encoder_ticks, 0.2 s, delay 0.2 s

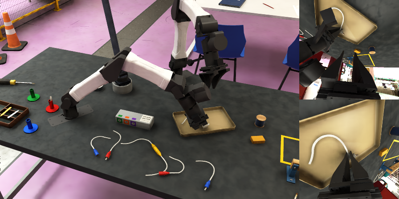R joints 44 51 61 38 85 73, 444 145 871, 30 41 -86, 38 77 50, 7. L joints 16 1 96 53 94 11, 407 203 1013, 50 -7 -87, 8 100 -4, 30. Camera 1115 -555 1680, -68 44 -59, 54 84 0
2545,2631,2737,2479,3015,2876,7,2231,2060,3144,2648,3116,2174,30

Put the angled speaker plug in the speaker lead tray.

2545,2631,2733,2488,3015,2876,22,2231,2060,3144,2648,3116,2174,30
